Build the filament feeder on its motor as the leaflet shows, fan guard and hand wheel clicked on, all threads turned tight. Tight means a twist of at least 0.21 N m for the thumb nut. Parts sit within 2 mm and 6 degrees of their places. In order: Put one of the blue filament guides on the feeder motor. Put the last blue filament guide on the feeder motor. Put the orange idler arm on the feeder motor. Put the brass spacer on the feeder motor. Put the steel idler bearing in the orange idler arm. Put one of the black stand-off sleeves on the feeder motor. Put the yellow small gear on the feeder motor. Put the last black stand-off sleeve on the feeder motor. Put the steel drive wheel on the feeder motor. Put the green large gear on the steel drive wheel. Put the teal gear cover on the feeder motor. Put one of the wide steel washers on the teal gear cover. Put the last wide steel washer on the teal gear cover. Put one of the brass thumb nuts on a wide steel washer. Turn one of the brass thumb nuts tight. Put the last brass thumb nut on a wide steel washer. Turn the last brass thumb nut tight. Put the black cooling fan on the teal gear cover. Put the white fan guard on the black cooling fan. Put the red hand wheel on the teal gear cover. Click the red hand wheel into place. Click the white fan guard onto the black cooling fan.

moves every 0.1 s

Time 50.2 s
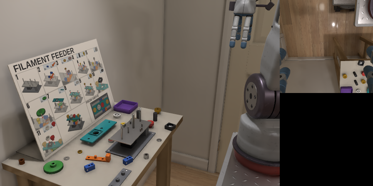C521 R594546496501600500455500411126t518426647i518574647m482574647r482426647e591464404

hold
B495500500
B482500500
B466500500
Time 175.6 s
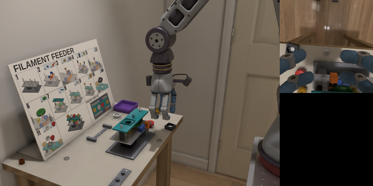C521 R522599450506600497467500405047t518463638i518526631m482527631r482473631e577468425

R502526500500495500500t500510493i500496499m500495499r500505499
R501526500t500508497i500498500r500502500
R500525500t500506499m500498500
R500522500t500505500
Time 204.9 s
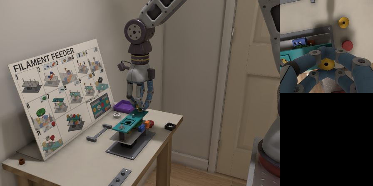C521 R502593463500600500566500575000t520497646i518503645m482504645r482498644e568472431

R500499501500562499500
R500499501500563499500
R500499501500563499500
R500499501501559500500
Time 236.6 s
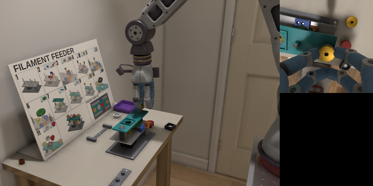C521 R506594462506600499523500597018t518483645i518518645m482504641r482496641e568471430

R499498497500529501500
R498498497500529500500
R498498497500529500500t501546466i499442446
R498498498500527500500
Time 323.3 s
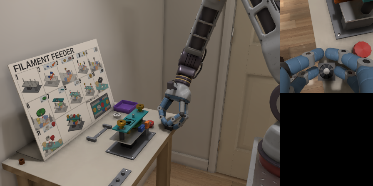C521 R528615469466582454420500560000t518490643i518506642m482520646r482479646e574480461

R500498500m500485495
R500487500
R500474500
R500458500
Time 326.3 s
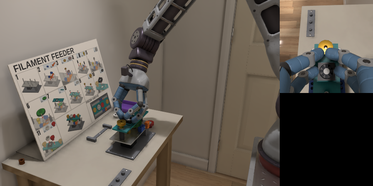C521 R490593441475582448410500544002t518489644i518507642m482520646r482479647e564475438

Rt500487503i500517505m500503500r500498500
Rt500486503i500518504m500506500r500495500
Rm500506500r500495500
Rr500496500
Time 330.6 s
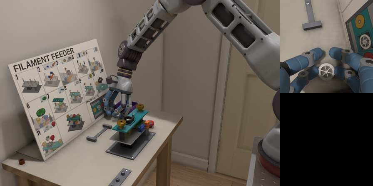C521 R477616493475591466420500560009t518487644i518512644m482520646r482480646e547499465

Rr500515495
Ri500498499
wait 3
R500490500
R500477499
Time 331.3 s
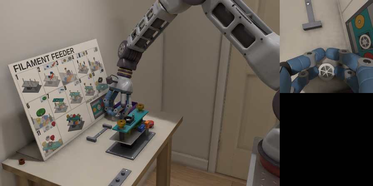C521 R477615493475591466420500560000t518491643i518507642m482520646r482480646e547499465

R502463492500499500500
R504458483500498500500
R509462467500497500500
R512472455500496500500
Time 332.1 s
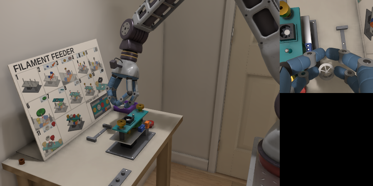C521 R484592463478591464414500552000t518491643i518507642m482520646r482480646e560478443

R514486447499495500500
R513488450500495500500
R510495462500496500500
R506502475499497500500
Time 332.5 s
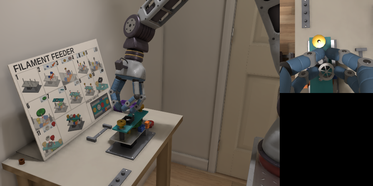C521 R489587443480591463411499546000t518491643i518507642m482520646r482480646e567472432

R503504488
hold
R500500500
hold
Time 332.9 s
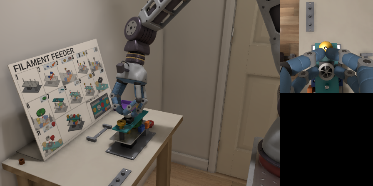C521 R490589440481590462411500545000t518491643i518507642m482520646r482480646e568472431

R500501500499500500500
R500502501493500503500
R500503502488500506500
R500503503488500506500
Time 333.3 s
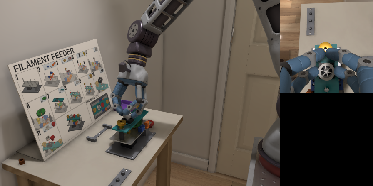C521 R490589440476585453411500545000t518491643i518507642m482520646r482480646e566473434

R500503502493500504500
R501502502497500502500
R502501502
R502501502
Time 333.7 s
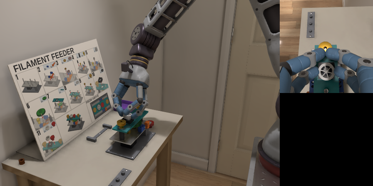C521 R491590441474582449410499545000t518491643i518507642m482520646r482480646e565474437

R501501502500500499500
R500501500504500497500
R499502498509500496500
R498502496511500495500
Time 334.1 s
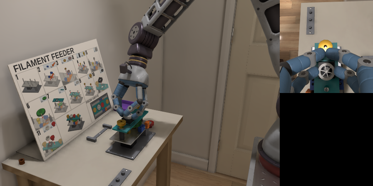C521 R491590441477585454410500545000t518491643i518507642m482520646r482480646e566474435

R498502497510500495500
R498501497507500497500
hold
R500500499
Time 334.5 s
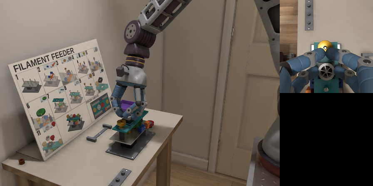C521 R490591440481591462410499544000t518491643i518507642m482520646r482480646e566473432

hold
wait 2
Rt500497501i500503501m500489496r500512496
Rt500490503i500511504m500497499r500504499
Rt500484503i500518504m500505500r500496500
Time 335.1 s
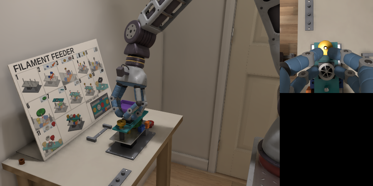C521 R490591440481591462410499545011t518485645i518512644m482521646r482480646e566473432

Rt500485503i500517504m500507501r500494501
Rm500507501r500493501
Rm500504501
Rt500499500m500501500r500498500
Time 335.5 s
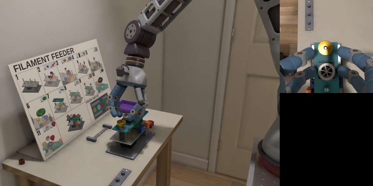C521 R490591440481591462410499545037t518473647i518526647m482527647r482473647e566473432

hold
hold
R503490505t500499500i500502500m500501500r500499500
R508482513499500500500
R517480529497500501500t500499500
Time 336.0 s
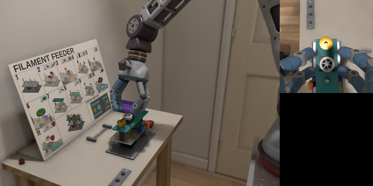C521 R492586444480590462410500545039t518473647i518528647m482527647r482472647e569472432

R524488542495500502500
R530493550495500502500
R531498551495500502500
R528509547496500502500
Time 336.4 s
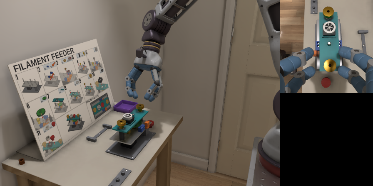C521 R505584463477586455411500545040t518472647i518528647m482527647r482472647e574472440

R523523538496500502500
R514535523
R507541510
R501538502
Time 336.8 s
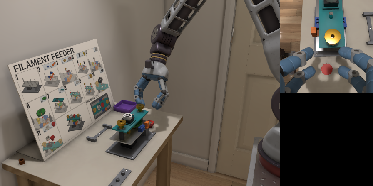C521 R510598472476585452410500545040t518472647i518528647m482527647r482472647e570477451

R500530500
R500516500
hold
R500500500
hold
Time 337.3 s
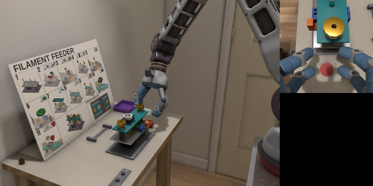C521 R510604472476585453410500545040t518472647i518528647m482527647r482472647e567480455

R500502500
R500512500
R500522500
R499524500
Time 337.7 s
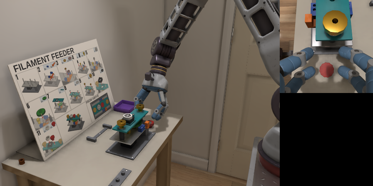C521 R510608472476585453410500545040t518472647i518528647m482527647r482472647e565482457

R500519500
R500511500
hold
hold
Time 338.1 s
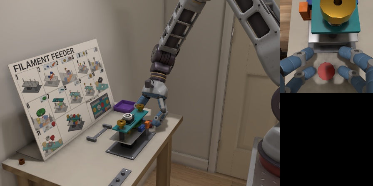C521 R510614472476585453410500545040t518472647i518528647m482527647r482472647e562485460

R500500500
Rt500502500i500498500m500498500r500502500
Rt500506500i500494500m500494500r500506500
R500501500t500509500i500491500m500491500r500509500
Rt500505500i500495500m500495500r500506500
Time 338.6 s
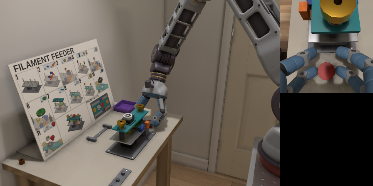C521 R510614472476585453410500545030t518478647i518523647m482523647r482477647e562485460

Rt500505500i500494500m500495500r500506500
Rt500502499i500497499m500497499r500504499
Rt500505498i500493497m500491497r500509497
Rt500507497i500489496m500486495r500514495
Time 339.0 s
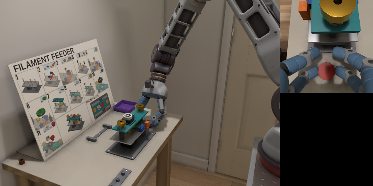C521 R510614472476585453410500545017t518484645i518516645m482521647r482480647e562485460

Rt500508497i500488495m500483494r500516494
Ri500491497m500484494
hold
Ri500499500
hold
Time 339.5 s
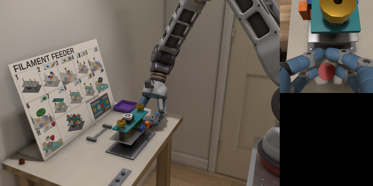C521 R510614472476585453410500545000t518490643i518506642m482520646r482480647e562485460

hold
hold
R500489500
R500477500
R500462500
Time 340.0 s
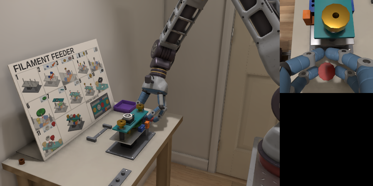C521 R510609472476585453411500545000t518490643i518506642m482520646r482480647e564483458

R499453499
R496446494
R492448487
R483459474
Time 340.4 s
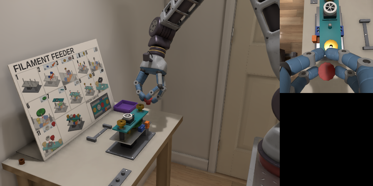C521 R508589469476585453411500545000t518490643i518506642m482520646r482480647e573475447

R476474463
R472490456
R473499458
R480509470
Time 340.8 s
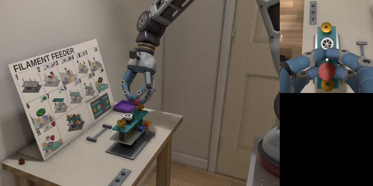C521 R496583452477585453410500545000t518490643i518506642m482520646r482480647e572472438

R489515483
R496512494
hold
hold
hold
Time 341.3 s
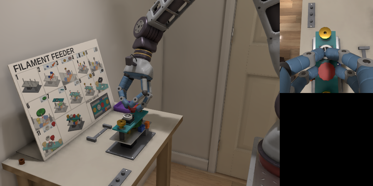C521 R494587449476585453411500545000t518490643i518506642m482520646r482480647e569473438

R501502499
R501504499
R500505499
R500506500
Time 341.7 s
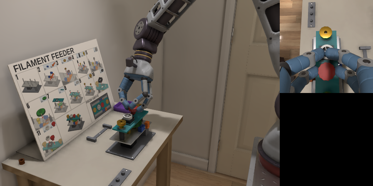C521 R495588449476585453411500545000t518490643i518506642m482520646r482480647e568473438

R500508500
R500509500
hold
hold
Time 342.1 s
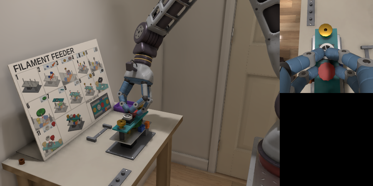C521 R495591449476585453411500545000t518490643i518506642m482520646r482480647e567474439

R500500500
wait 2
Rt500495502i500506502m500490497r500510497
Rt500487503i500515504m500501499r500499499
Rt500482503i500521504m500508500r500492500
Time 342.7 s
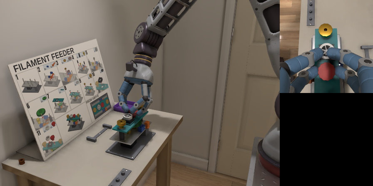C521 R495591449476585453411500545010t518485645i518511643m482521646r482479647e567474439

Rt500486502i500518503m500509500r500491500
Rt500492501r500492500
Rr500496500
Rm500501500r500499500
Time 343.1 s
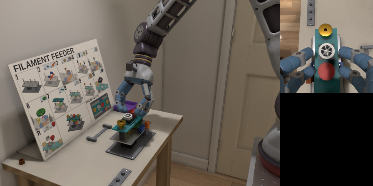C521 R495591449476585453411500545042t518471647i518529646m482529646r482471647e567474439

hold
hold
R500490500t500503500i500497500m500497500r500503500
R500482500t500505500i500495500m500496500r500505500
R500484500t500505500m500496500
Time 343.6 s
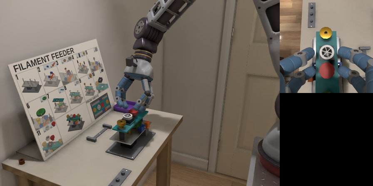C521 R495586449476585453411500545035t518475647i518526646m482527646r482474646e569473438

Rt500505500i500495500m500496500r500505500
Rt500505500i500496500m500496500r500505500
Rt500505500i500496500m500496500r500505500
Rt500505500i500496500m500496500r500505500
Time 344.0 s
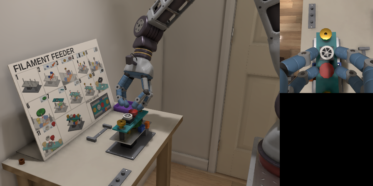C521 R495586449476585453411500545024t518481647i518521646m482522646r482479646e569473437

Rt500505500i500496500m500496500r500505500
Rt500505500i500496500m500496500r500505500
Rt500505500i500496500m500496500r500505500
Rt500505500i500496500m500496500r500505500
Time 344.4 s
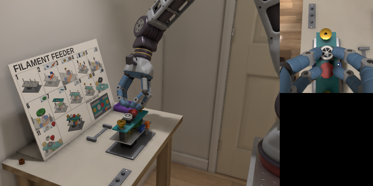C521 R495586449476585453411500545014t518487647i518517646m482518646r482485647e569473437

Rt500505500i500496500m500496500r500505500
Rt500505500i500496500m500496500r500505500
Rt500505500i500496500m500496500r500505500
Rt500505500i500495500m500496500r500505500
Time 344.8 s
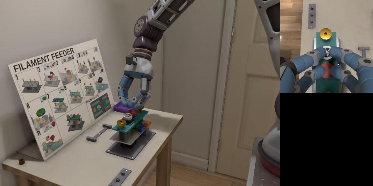C521 R495586449476585453411500545004t518492647i518513646m482514646r482490647e569473437

R500502500i500495500m500496500r500505500
R500506500i500495500m500496500r500505500
R500509500i500495500m500496500
R500510500i500495500m500496500
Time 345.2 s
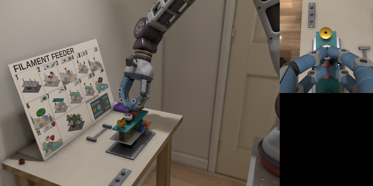C521 R495587449476585453411500545000t518495647i518508647m482510646r482495647e569473438

R500513500m500495500
R500516500i500496499
R500517500m500495500
R500518500
Rt500503499i500495498m500498500r500502500
Rt500505497i500492496m500495498r500505498
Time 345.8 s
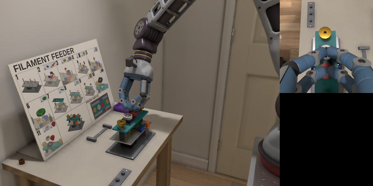C521 R494588449476585454411499545000t518494647i518507648m482508646r482493646e568473438

Rt500505498i500492497
R501512500
R501501500i500493497
R498494494
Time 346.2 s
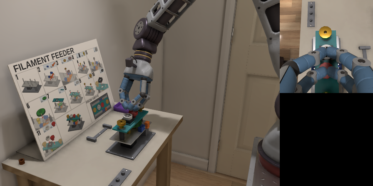C521 R495588449476585453411500545000t518494647i518506647m482507645r482494645e569473438

R492492483t500504498
R489497477i500494497
R491505482m500497499
R495509490
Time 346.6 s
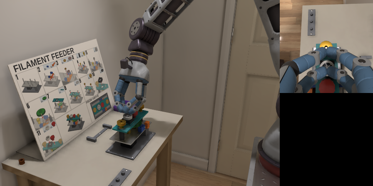C521 R491587442476585453411500545000t518494647i518507647m482507646r482494646e568473435

R498511496t500503498
R499512498
R500516499i500495497
R500517498
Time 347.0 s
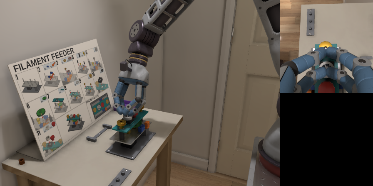C521 R491589441476585454411499545000t518494647i518506647m482506643r482494644e567473435

R500517498i500495498m500499501r500504500
Ri500495498
hold
Rt500503498
R499513498t500501499i500497499m500501502r500502501
R499506498t500492500i500507500m500509503r500493502
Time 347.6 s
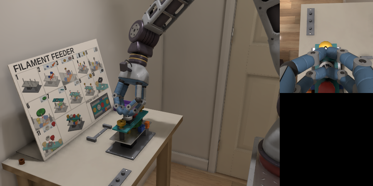C521 R491589441476586454411499545000t518494646i518507647m482506643r482494644e567473435

R500500499500499499500t500481501i500518501m500518504r500482503
R501495500503499498500t500478500i500522500m500522503r500478502
R502494502508500496500t500485500m500523503r500477503
R502497504512500494500i500508499m500516501r500485501
